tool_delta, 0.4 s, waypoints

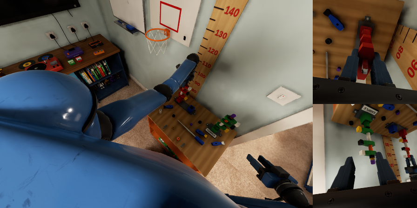R 474 565 44, 8 64 76, -99 0 11, 42. L 225 632 578, 0 100 -1, 75 1 67, 27. Base. Camera 1593, 0 85 53, 100 0 0

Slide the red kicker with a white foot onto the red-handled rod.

R500500500 L500500506500500500515 B500500500
